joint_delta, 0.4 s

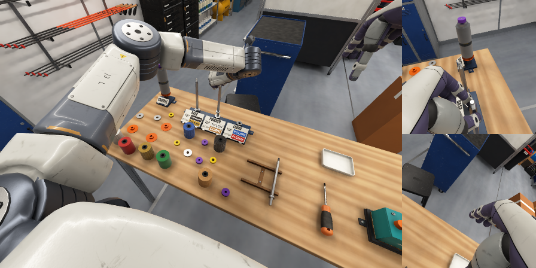R joints 99 32 -66 91 -113 98 -127, 611 -134 455, 0 0 -100, 100 0 0, 96, tips 15 -12 123, 21 106 124, 4 106 125, -13 107 122, -28 104 102. L joints 99 19 -113 71 63 -94 158, 712 220 238, 48 6 -88, 11 -99 -1, 0, tips 17 -35 124, 17 -56 125, 7 -45 63, -10 -43 56, -22 -42 51. Torso joints 819. Base. Head 25 51. Camera 119 33 645, 57 27 -78, 43 -90 0

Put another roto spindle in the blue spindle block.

R500500500500500500500500 L497500500503498500504500t503485495i502515494m500500500r500500500l500500500
